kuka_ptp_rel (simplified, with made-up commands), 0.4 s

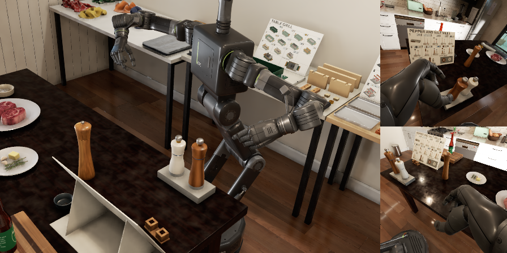R joints 83 66 -70 116 113 -60 21, 374 -143 273, -32 42 -85, 79 61 1, 28, tips 15 17 124, 15 76 125, 6 44 74, -10 40 66, -22 39 60. L joints 107 115 -83 77 133 -86 0, 236 599 318, 18 -75 -64, -97 -24 0, 27, tips 15 -18 124, 15 -75 125, 6 -43 74, -10 -41 66, -21 -39 59. Torso joints 386. Base. Camera 940 1566 1056, -40 -76 -52, -90 43 7

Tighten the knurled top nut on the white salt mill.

R: PTP_REL {A1 -0.48, A2 -12.11, A3 -4.31, A4 0.57, A5 -8.94, A6 9.27, A7 15.43}
R: GRIP(27.7)
L: PTP_REL {A1 0.25, A2 0.25, A3 0.38, A4 0.28, A5 -0.38, A6 -0.15, A7 0.36}
L: GRIP(26.9)
